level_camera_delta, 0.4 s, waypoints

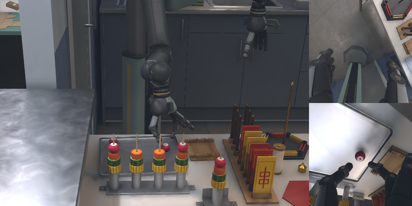R 58 792 1494, 12 97 -19, 84 0 55, 38, tips 0 -29 145, 23 103 129, 0 27 147, -23 103 129. L 415 575 1839, 0 100 0, -57 0 -82, 126, tips 0 76 145, 23 -74 147, 0 -74 147, -23 -74 147. Base. Camera 855, 1 41 91, 100 -2 0

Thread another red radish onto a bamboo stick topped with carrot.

R501530500500500501492t500505500i500500500m500495500r500500500 L500500500500500500500 B500500500
